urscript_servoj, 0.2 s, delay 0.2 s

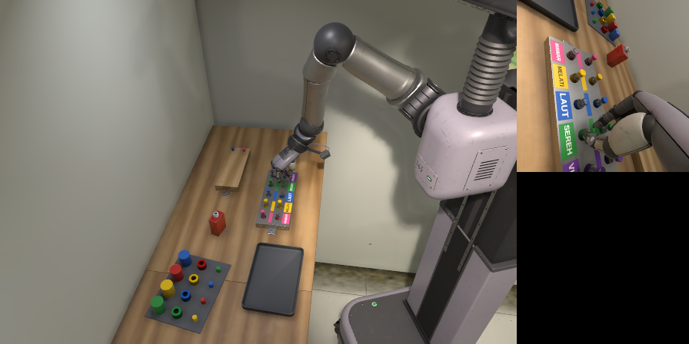R joints 131 6 -27 129 -49 45 16, 403 -273 49, 2 -8 -100, 96 26 0, 2, tips 13 28 104, 13 48 106, 6 37 57, -8 35 50. Torso joints 817. Base. Camera 611 619 889, -11 -74 -66, -98 20 -6
servoj([2.2932, 0.1050, -0.4748, 2.2521, -0.8568, 0.7782, 0.2719])
rq_move(249)
set_thumb([0.013, 0.028, 0.104])
set_index([0.013, 0.048, 0.106])
set_middle([0.006, 0.037, 0.057])
set_ring([-0.008, 0.035, 0.050])
set_torso([0.817])
set_base([0.000, 0.000, 0.0000])

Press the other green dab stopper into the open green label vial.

servoj([2.2772, 0.1068, -0.4706, 2.2470, -0.8436, 0.7871, 0.2628])
rq_move(255)
set_thumb([0.014, 0.031, 0.103])
set_index([0.014, 0.042, 0.104])
set_middle([0.006, 0.037, 0.056])
